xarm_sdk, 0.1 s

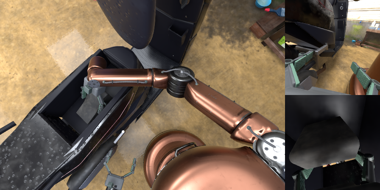R 670 175 553, -24 57 -79, -97 -21 14, 119. L 341 219 433, 56 -78 -28, -82 -55 -14, 138. Camera 435 -2 1488, 11 -8 -99, -60 -80 -1
right.set_servo_cartesian([669.8, 175.3, 553.2, 169.6, 37.0, -84.0])
right.set_gripper_position(731)
left.set_servo_cartesian([341.3, 218.7, 433.0, -153.0, -72.0, -82.3])
left.set_gripper_position(850)

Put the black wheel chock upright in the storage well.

right.set_servo_cartesian([677.0, 176.4, 602.8, 169.1, 36.6, -85.3])
left.set_servo_cartesian([341.2, 218.6, 433.3, -152.9, -72.0, -82.3])
